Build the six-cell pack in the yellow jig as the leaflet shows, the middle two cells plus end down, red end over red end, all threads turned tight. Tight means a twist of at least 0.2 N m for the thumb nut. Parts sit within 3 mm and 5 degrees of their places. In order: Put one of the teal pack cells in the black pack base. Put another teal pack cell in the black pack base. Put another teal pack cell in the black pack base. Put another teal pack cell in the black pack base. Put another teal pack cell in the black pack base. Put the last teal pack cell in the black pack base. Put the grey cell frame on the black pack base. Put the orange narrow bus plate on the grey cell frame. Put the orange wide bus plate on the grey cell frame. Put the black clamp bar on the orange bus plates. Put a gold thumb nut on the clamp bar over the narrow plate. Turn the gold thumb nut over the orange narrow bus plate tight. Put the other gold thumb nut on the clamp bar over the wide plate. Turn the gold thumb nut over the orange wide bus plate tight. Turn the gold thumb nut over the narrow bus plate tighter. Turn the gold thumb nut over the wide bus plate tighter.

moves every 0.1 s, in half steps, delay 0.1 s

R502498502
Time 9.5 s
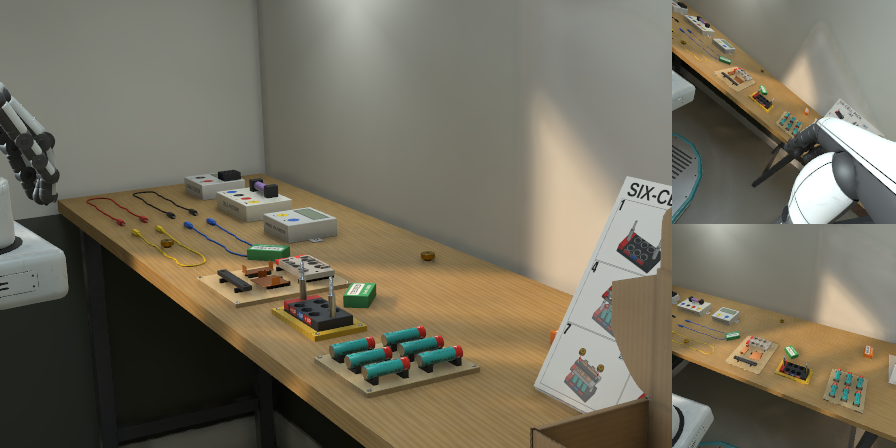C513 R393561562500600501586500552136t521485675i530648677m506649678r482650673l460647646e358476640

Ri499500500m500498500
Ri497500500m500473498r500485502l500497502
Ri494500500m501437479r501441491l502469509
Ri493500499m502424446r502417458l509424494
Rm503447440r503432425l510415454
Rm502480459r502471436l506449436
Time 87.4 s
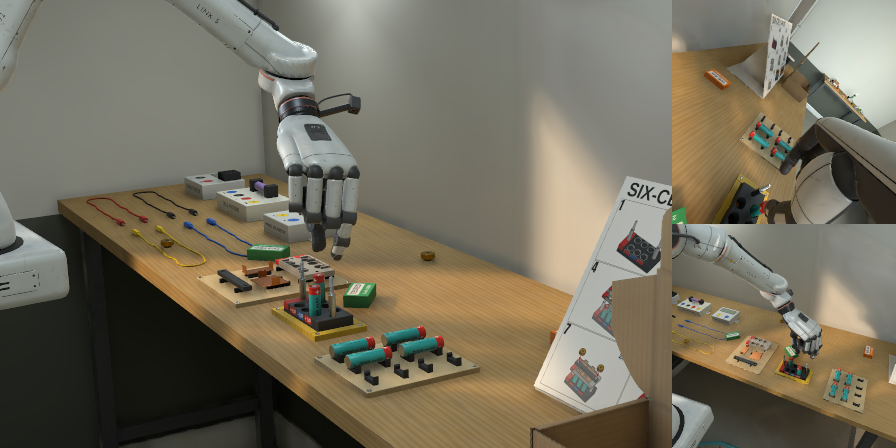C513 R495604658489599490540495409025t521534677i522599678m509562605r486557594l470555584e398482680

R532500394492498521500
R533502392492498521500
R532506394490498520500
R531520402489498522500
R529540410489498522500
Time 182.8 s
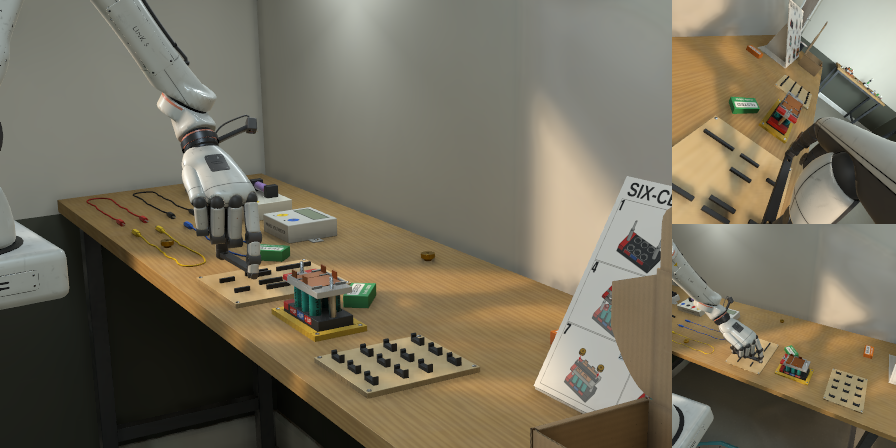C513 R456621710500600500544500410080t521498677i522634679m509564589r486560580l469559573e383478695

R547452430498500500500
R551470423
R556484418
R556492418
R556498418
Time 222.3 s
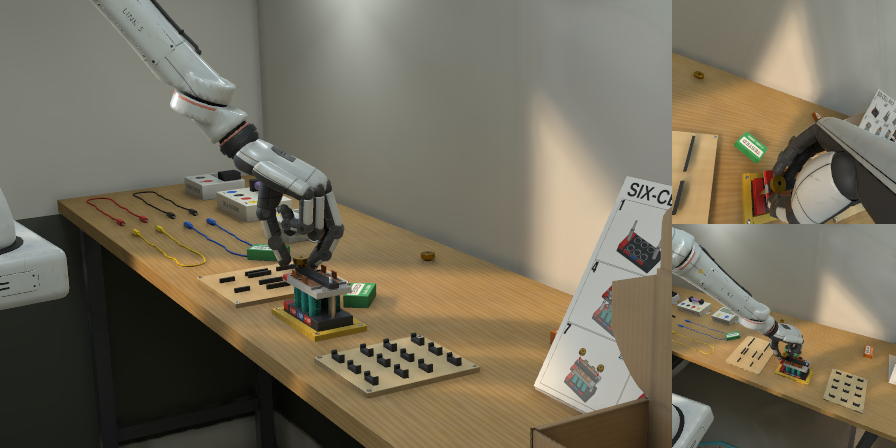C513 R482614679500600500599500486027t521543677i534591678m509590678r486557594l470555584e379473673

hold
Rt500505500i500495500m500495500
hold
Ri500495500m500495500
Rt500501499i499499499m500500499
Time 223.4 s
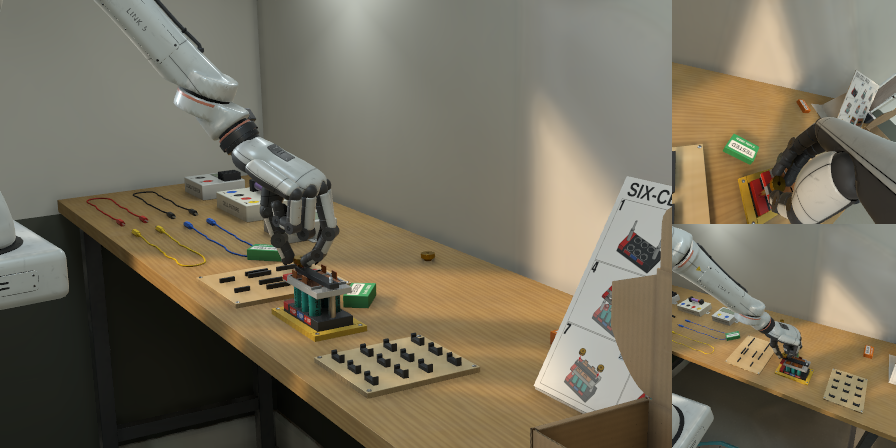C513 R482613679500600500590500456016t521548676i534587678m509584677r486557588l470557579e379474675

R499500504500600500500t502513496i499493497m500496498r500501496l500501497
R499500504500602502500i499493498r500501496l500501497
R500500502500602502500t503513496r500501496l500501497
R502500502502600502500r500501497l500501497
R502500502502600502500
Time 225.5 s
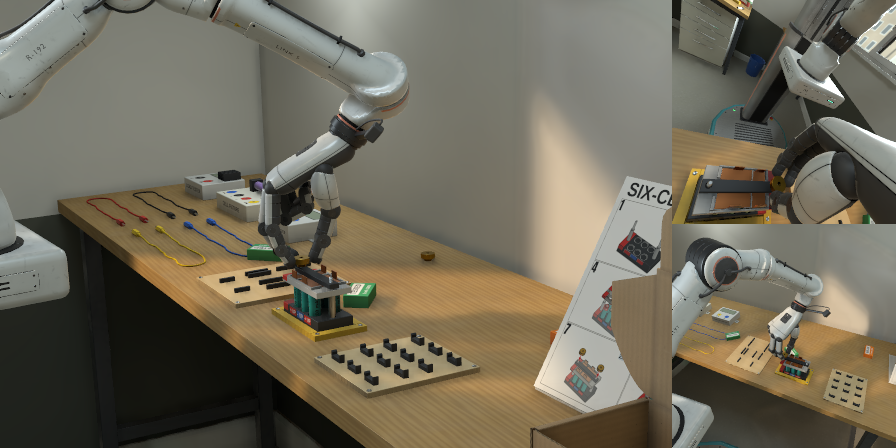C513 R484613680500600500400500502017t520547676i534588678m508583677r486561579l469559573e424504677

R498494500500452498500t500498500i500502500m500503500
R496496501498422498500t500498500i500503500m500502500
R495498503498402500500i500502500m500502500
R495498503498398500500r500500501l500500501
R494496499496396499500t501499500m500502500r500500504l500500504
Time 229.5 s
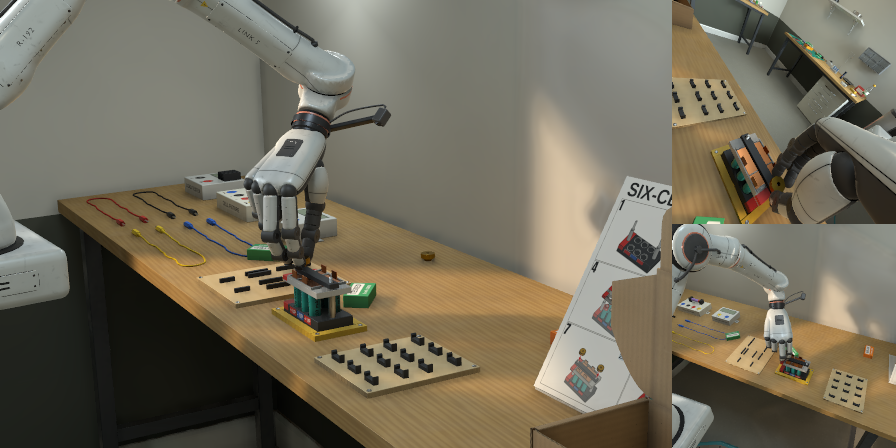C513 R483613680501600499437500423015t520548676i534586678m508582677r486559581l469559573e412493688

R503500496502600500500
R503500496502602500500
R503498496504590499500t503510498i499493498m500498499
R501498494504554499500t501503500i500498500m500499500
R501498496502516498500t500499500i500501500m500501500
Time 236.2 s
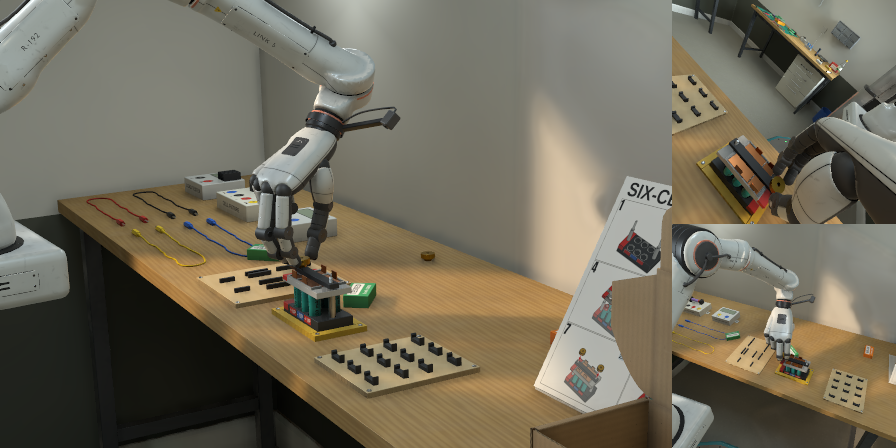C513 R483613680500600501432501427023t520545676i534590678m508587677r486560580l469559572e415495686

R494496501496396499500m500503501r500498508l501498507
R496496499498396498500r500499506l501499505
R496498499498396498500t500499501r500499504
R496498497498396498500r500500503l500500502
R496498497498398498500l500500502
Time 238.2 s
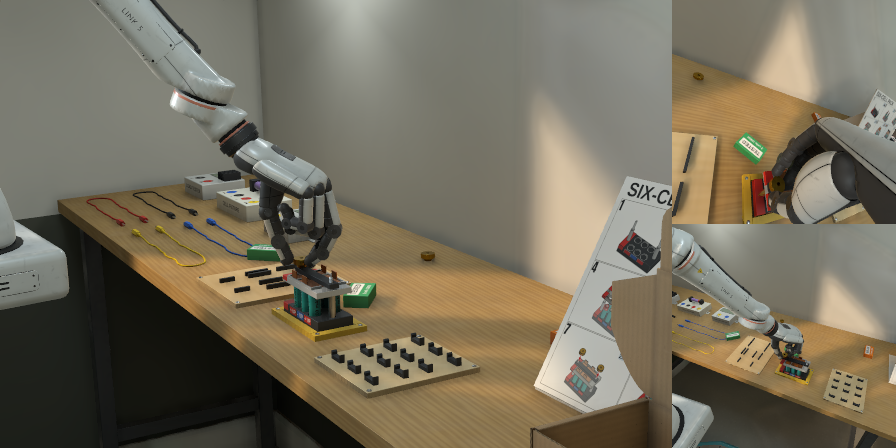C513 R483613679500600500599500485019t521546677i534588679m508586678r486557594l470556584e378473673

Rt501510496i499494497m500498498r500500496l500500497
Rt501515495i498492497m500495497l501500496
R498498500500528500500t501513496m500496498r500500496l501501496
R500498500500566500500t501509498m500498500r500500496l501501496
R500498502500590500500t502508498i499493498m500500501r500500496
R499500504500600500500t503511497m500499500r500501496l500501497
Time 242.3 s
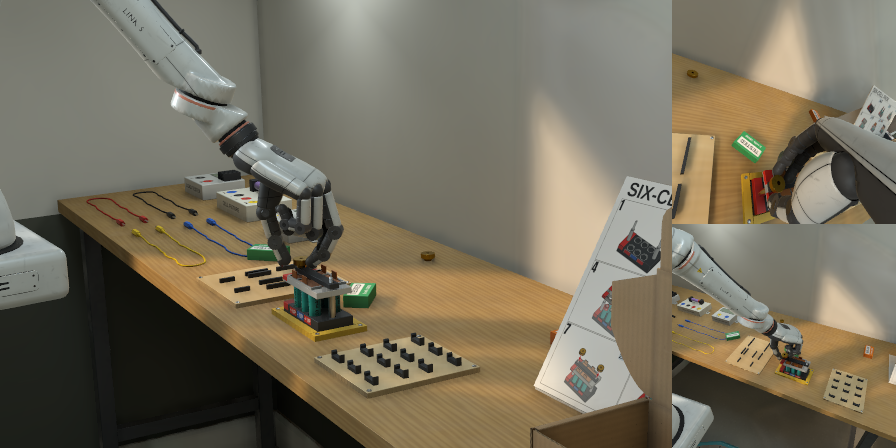C513 R482614679500600499599500484026t521543676i534591678m509590678r486557594l470556585e379473674

hold
hold
hold
Rt500504500i500495499m500496500
Ri500494499
Rt500504500i500495500m500496500
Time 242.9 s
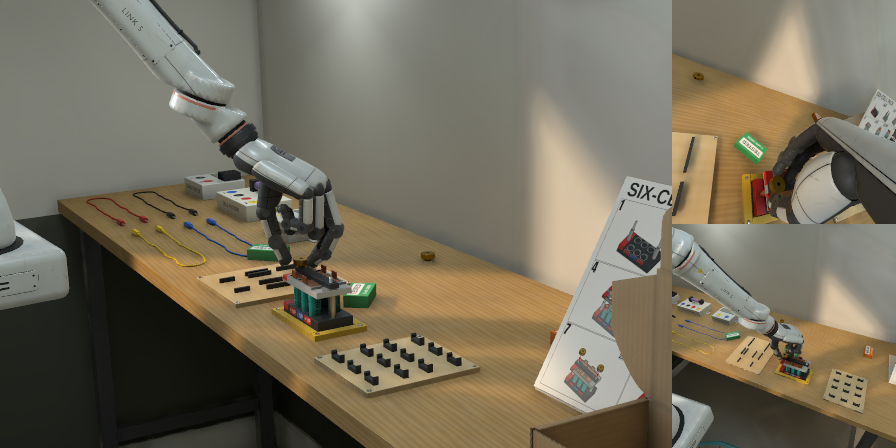C513 R483613679500600500599500485024t521544676i534590678m509589678r486557594l470556585e379473673

Rt501500500i499500500m500501500
Rt501505498i499498499m500499499r500500498l500500499
Rt501509497i499496498m500497498r500500496l501500496
R498498500500514500500t501512497i499494498m500495498r500500496l501501496
R498498500500550500500i499493498r500500496l501501496
R500498502500582500500t501509497i499494498r500500496l501501496
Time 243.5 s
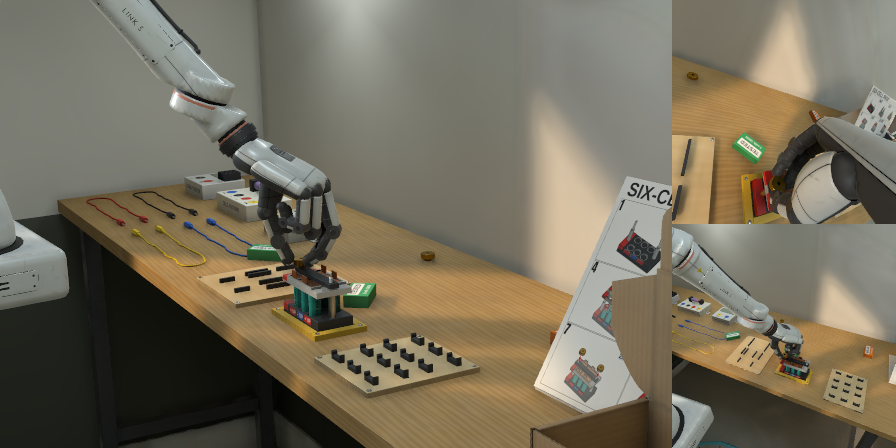C513 R482613679500600500597500477016t521548676i534588678m509584676r486557590l470556581e379473674

R499500504500598500500t501511497i499493498r500501496
R500500502500600502500t502512497m500497499r500501496l500501497
R500500502500600502500r500501496l500501497
R500500502500602502500i499493498r500501496l500501497
R500500502500600502500t503513496m500496499r499501496l500501497
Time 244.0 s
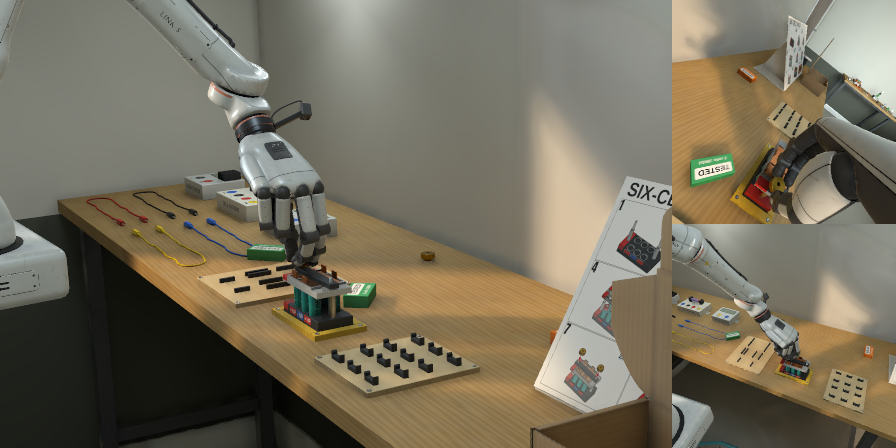C513 R482613680501600500542500409016t520548676i534587678m509584676r486558583l470558575e389478683

R500500502502600502500
R502500500502600502500r499502498l500501498
R502500500502602502500
R502500498502602502500
R502500498502600502500
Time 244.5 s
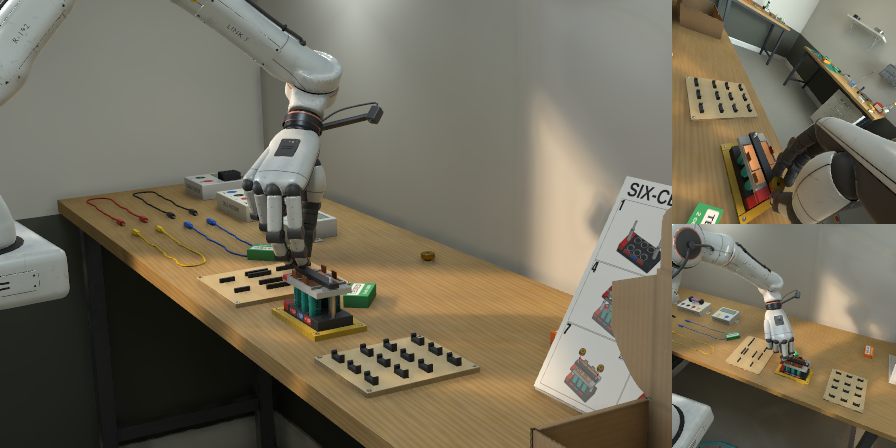C513 R483613680501600499459500409015t520549676i534587678m509583677r485560580l469559572e409490688

R500500498504600501500
R501500496504600501500
R501500496504602501500t504512497i498492498r500501499
R501500496502588500500
R499500496502550500500
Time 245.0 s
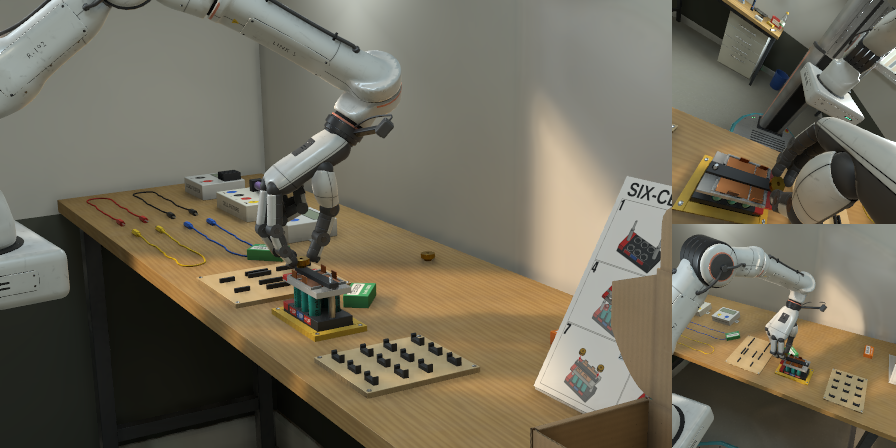C513 R484613681500600499401500488015t520549676i534587678m509583677r486561579l469559572e423502681

hold
R498500498502502498500
hold
hold
R498492498t502508498i499495498m500498499
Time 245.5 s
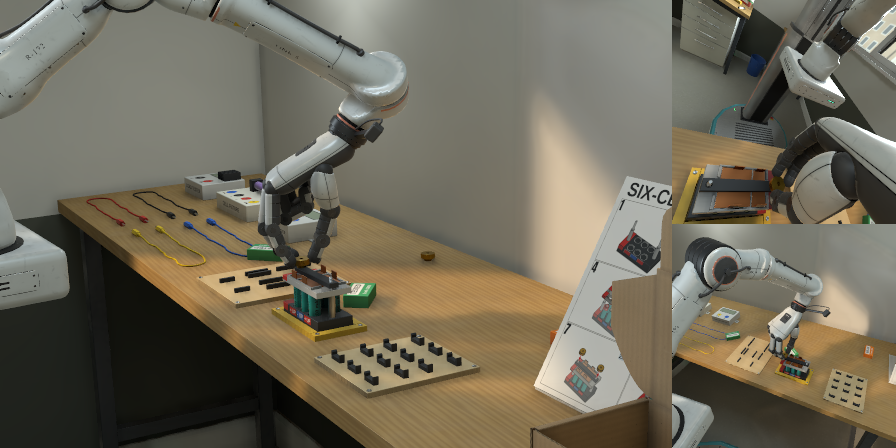C513 R484613680500600500400500502015t521549676i534587678m509583676r486561579l469559572e424503677

R498482498t501502500i500499500m500499500
R502464502500496500500t500499500i500501500m500501500
R506452509500490500500t499496500i500503500m500502500
R514466521498478500500t499493500i500506500m500506500r500499502l500499502
R522488531498468500500t500491501i500507500m500510501r501495505l501496504
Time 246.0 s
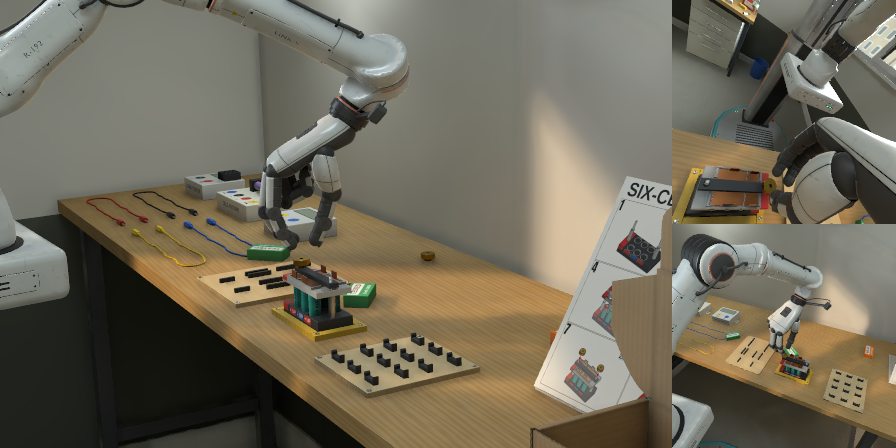C513 R484607681500600501400500498016t521548676i534587678m509584676r486561579l469559572e422501678

R527504538498464502500t501492501r500497509l500499506
R527510536500462500500m500505501r500499505l501499504
R527510536500462500500r500500503l501499508
R527508536498462498500r500500503
R527510538498462498500
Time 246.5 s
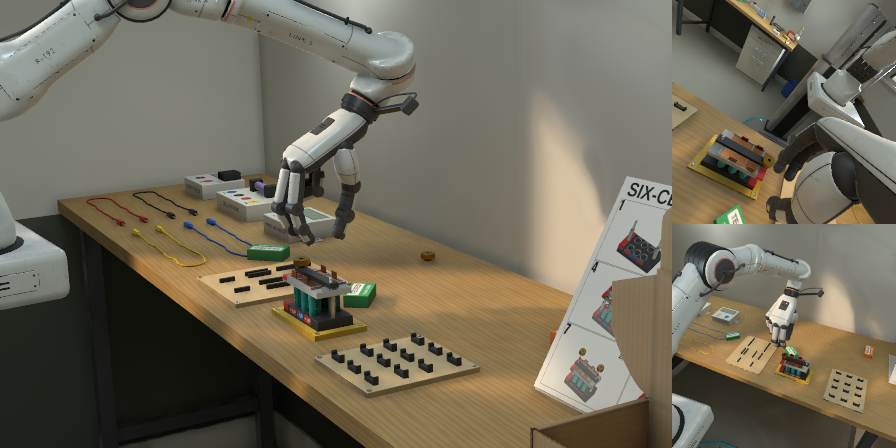C513 R493607691500600500407500462034t521539677i534594678m509594678r486557588l469556581e426508686

R525510536500462498500r500500503
R528510534500462500500r500500503
R527508536500462498500r500500503
R527508536498464498500
R527508536498464498500
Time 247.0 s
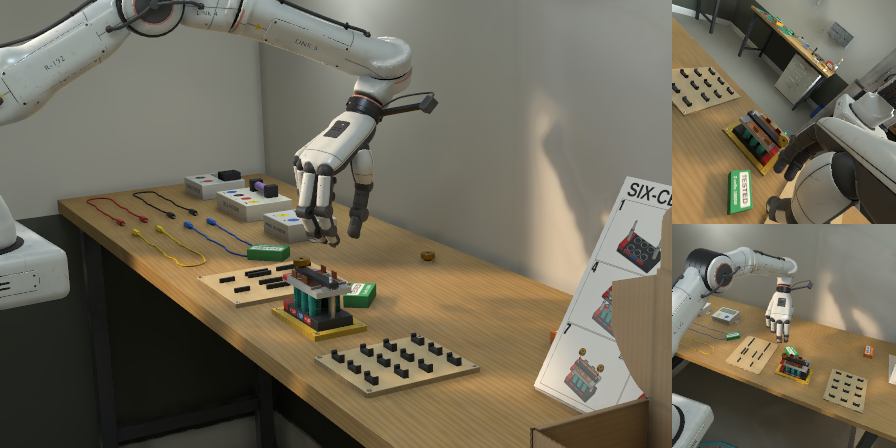C513 R500610701500600500426500432034t521539677i534594678m509594678r486557593l470556584e428514695

R527510536500462498500r500500501
R527510536500462498500
R528508534500462498500
R527508536500462498500
R528508534500462498500
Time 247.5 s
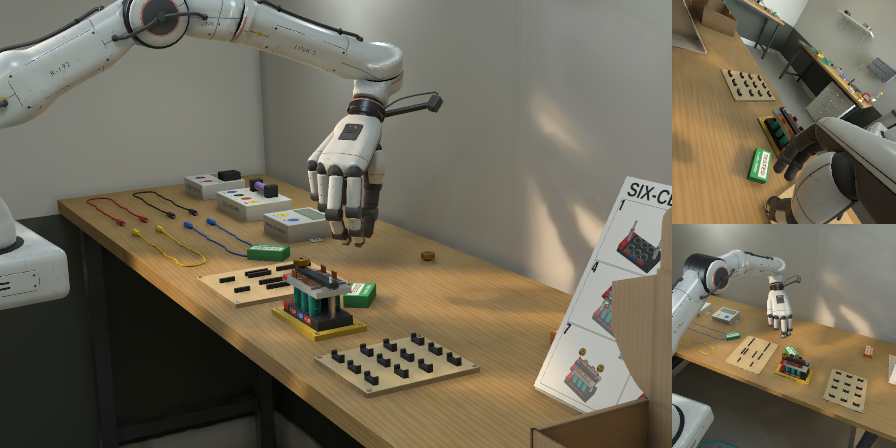C513 R508613711499600500455499411034t521539677i534594678m509594678r486557594l470556584e428519703

R527508536500462498500
R527508536500464498500
R527508536500464498500
R528508534500462498500
R528508534500462498500
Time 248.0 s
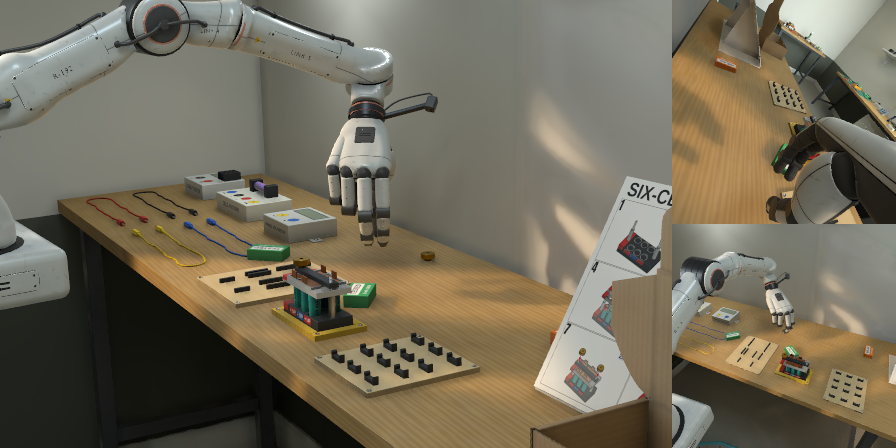C513 R516616721499600499489499401034t521539677i534594678m509594678r486557594l470556584e427522709

R527508536502462498500
R527508536503462496500
R528508534501462496500
R528508534500464498500
R528508534502464498500
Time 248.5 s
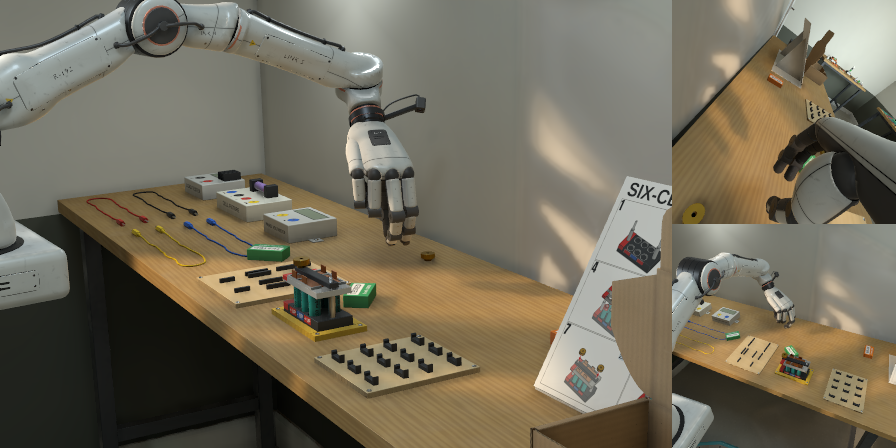C513 R524619731499600499525499403034t521539677i534594678m509594678r486557594l470556584e425523712

R528508534502462498500
R528508534501462496500
R527508536501462496500l500500501
R527508536502462498500
R528508534502462498500
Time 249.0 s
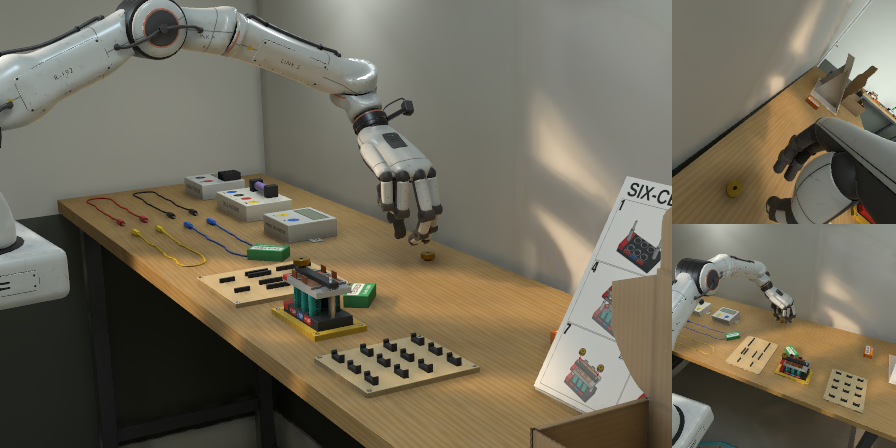C513 R532622741500600499557499418034t521539677i534594678m509594678r486557594l469555585e425524714

R528508532502464498500
R528508534502464498500
R524506530502466498500
R519506525503472496500
R515502515503482496500
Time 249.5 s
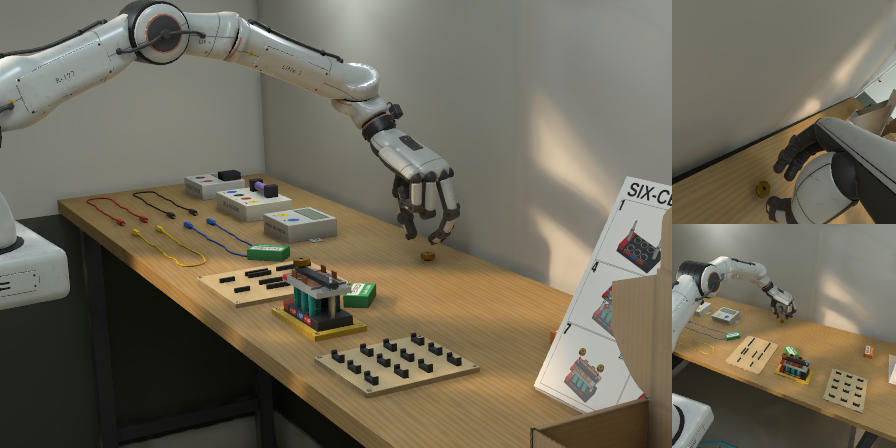C513 R538624749499600499579500439034t521539677i534594678m509594678r486557594l469556585e425526715

R509502508502490498500
R504500503
R500498500502498498500
hold
hold
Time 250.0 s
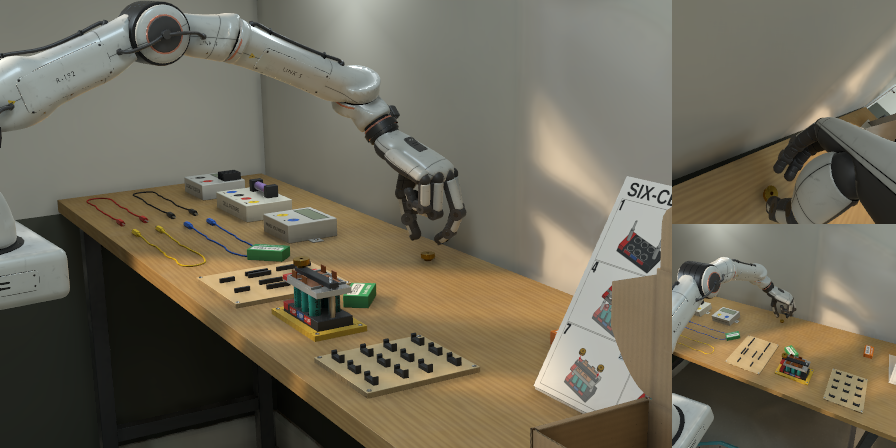C513 R541625752500600500585500448034t521539677i534594678m509594678r486557594l469556585e426527715

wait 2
R498498498
R497498495
hold
R498498498
hold
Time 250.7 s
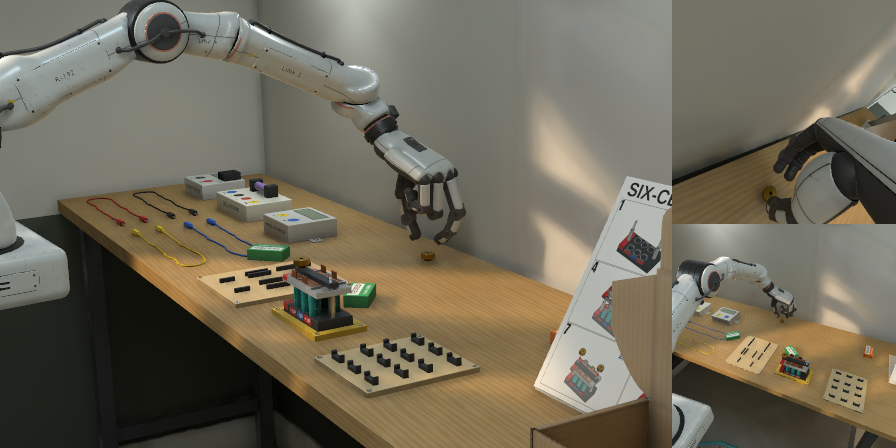C513 R541625752500600500585500448034t521539677i534594678m509594678r486557594l469556585e425526714

hold
R494510499
R492522498
R492528498
R496526499500502500500
R496522499
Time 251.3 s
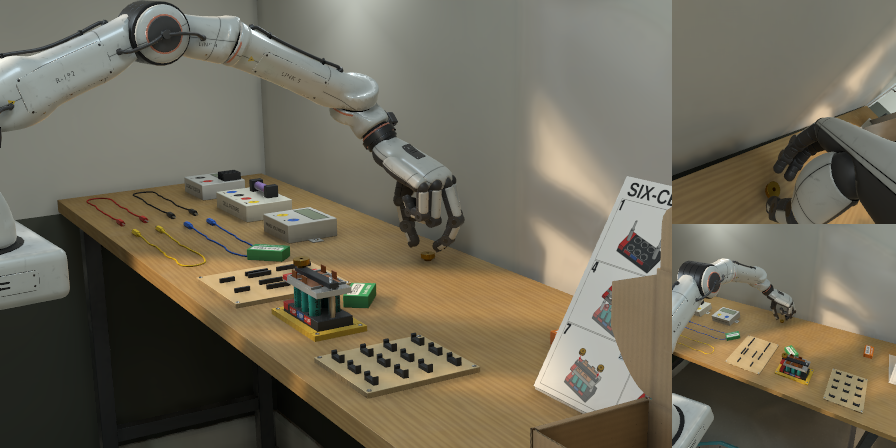C513 R540629752500600500585500448034t521539677i534594678m509594678r486557594l469556585e426527715

R498518500500500500500
R498510500
hold
hold
Rt500503500i500498500m500498500
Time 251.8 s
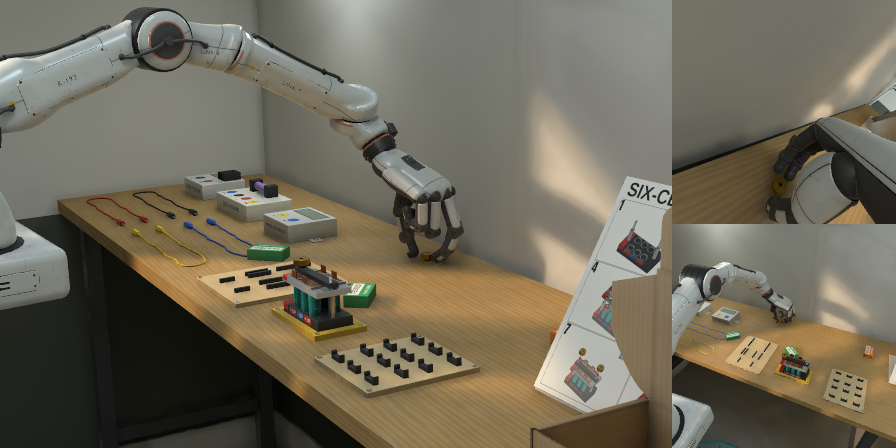C513 R539634752500600500585500447034t521539677i534594678m509594678r486557594l469556585e426529715

Rt500505500i500496500m500496500
Rt500504500m500496500
Rt500504499i499499500m500499500r500500499l501500499
Rt500507498i499497499m500497499r500500496l501500496
Rt501511497i499495499m500495498
Rt501509498r500500496l501501496
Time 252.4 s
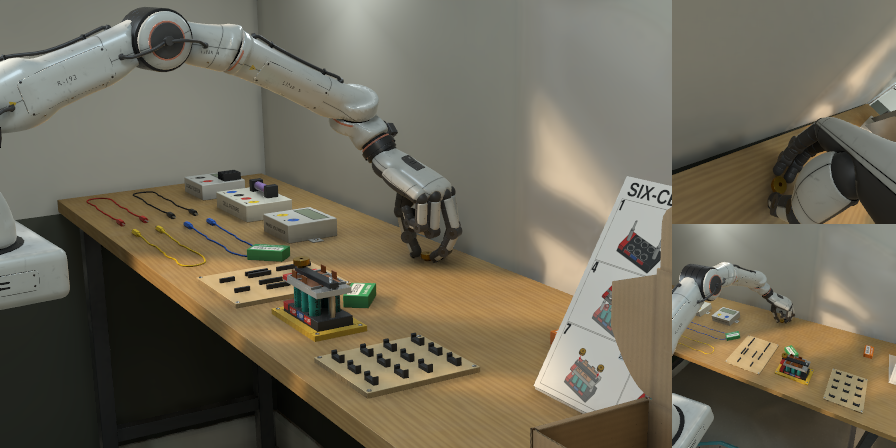C513 R539634752500600500585500447023t522545676i533590678m509590678r486557592l470556583e426529715

Rt501507498r500500496l501501496
Ri500496499m500496499r500500496
Rr500501496l500501497
Rt500506499r500501496l500501497
Rt500507499i499496499r499501496l500501497
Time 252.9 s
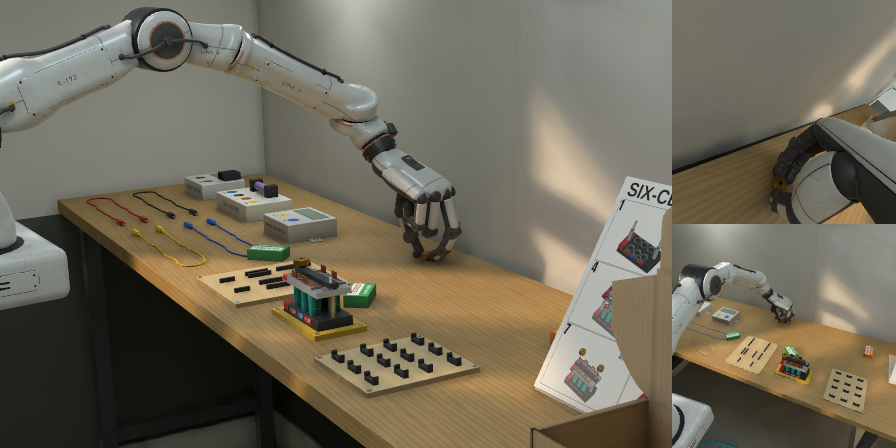C513 R539634752500600500585500447017t522549675i534588677m509588677r486557586l470557578e426529715

Rr499501496l500501497
Rt500508498i499495499m500496499l500501497
hold
R498496498t500509498m500495499r500502499l500501499
R499480496
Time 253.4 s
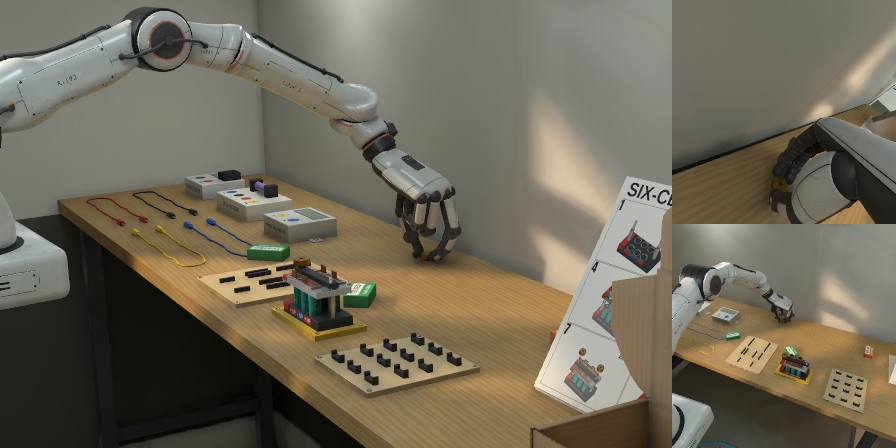C513 R539634752500600500585500447017t522549676i533587678m509587677r486558581l469559573e426529715

R496462491
R487442475500498500500t501510497i499494499m499494498r499502499
R476432456500496500500
R472424441500494500500
R467426432500494502500
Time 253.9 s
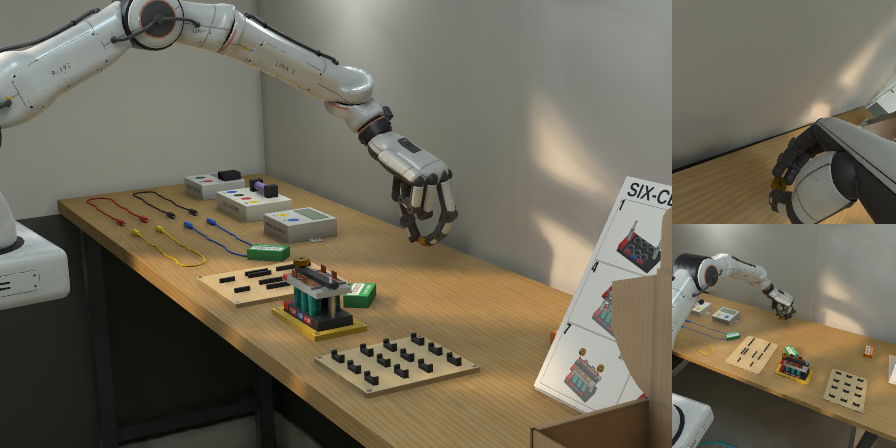C513 R537623747501600500586499448016t522549676i533587678m508587678r485561580l469560572e423518711

R465438425500494502500
R460448416
R458466409500496502500
R456480407500494502500
R453492404500494502500
